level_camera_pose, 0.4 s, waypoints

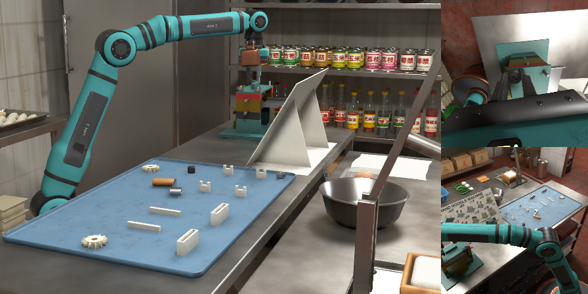R 128 307 2257, 0 100 0, 98 0 -21, 26. Base. Camera 495, 0 25 97, 100 0 0
R532577814500600500598500479026 B500500500

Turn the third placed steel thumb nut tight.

R532576814500600500564500423041
